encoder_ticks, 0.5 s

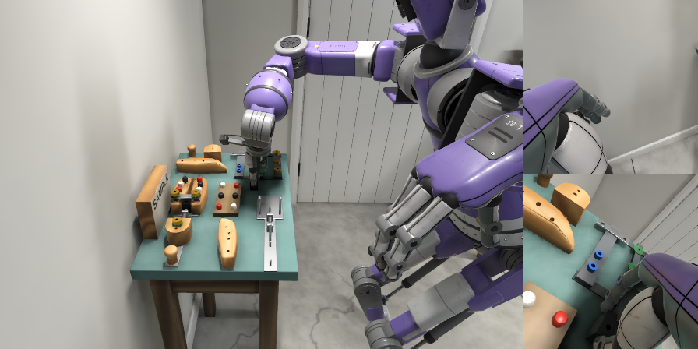R joints 119 29 -109 105 -104 104 -12, 468 -154 31, 0 7 -100, -2 -100 -7, 27, tips 15 27 124, 24 68 125, 6 68 125, -10 41 64. L joints 129 119 -52 128 102 -93 21, 269 441 332, 0 0 -100, -98 -18 0, 96, tips 15 12 123, 21 -106 124, 4 -106 125, -13 -107 122. Torso joints 363. Base. Camera 438 709 573, 1 -85 -52, -100 -1 0
3408,2383,811,3238,870,3227,1910,27,15,27,124,24,68,125,6,68,125,-10,41,64,3518,3406,1455,3502,3213,991,2288,96,15,12,123,21,-106,124,4,-106,125,-13,-107,122,363,0,0,2048

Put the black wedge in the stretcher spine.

3491,2281,743,3239,984,3190,1983,11,17,45,118,22,57,122,6,57,121,-10,42,58,3518,3409,1448,3504,3211,995,2287,96,15,12,123,21,-106,124,4,-106,125,-13,-107,122,365,0,0,2048
